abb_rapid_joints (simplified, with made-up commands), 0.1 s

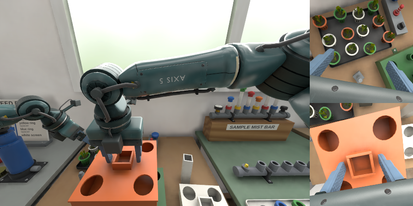R joints 128 1 -96 96 -63 82 91, 347 83 263, 18 0 -98, 2 -100 0, 68. L joints 120 70 -111 109 -81 61 4, 500 284 205, 43 -30 -85, -56 -83 0, 110. Torso joints 262. Base. Head 0 20. Camera 123 0 501, 94 0 -34, 0 -100 0
T_ROB_R: MoveAbsJ [128.0,1.4,-95.9,96.5,-62.9,82.2,90.8], v10, fine, tool0;
T_ROB_R: g_MoveTo 68.4;
T_ROB_L: MoveAbsJ [119.6,70.1,-111.3,109.4,-80.5,61.5,4.0], v10, fine, tool0;
T_ROB_L: g_MoveTo 110.0;
Set_torso [262.2];
Set_base [0.0,0.0,0.0];
Set_head [-0.1,20.1];

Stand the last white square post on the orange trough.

T_ROB_R: MoveAbsJ [128.5,3.0,-94.3,97.3,-62.8,83.3,86.8], v80, fine, tool0;
T_ROB_L: MoveAbsJ [119.2,67.9,-110.8,108.3,-79.6,61.9,3.5], v100, fine, tool0;
Set_base [0.1,0.1,0.0];
Set_head [-0.1,20.2];
